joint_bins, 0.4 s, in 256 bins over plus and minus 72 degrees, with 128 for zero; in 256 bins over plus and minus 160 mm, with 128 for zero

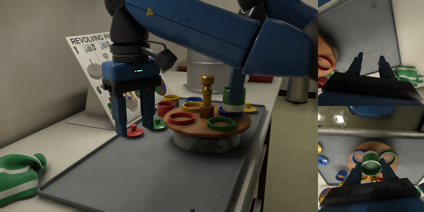R joints -34 2 115 -4 -109 20, 402 -13 134, 15 2 -99, -22 98 -1, 53. L joints 3 18 92 0 -110 -34, 536 240 123, 0 0 -100, 52 86 0, 47. Torso joints 740. Base. Camera 272 687 324, 41 -86 -30, -91 -42 -3

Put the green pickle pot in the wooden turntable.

119 139 114 127 131 137 114 128 128 128 128 128 128 127 128 128 128 128
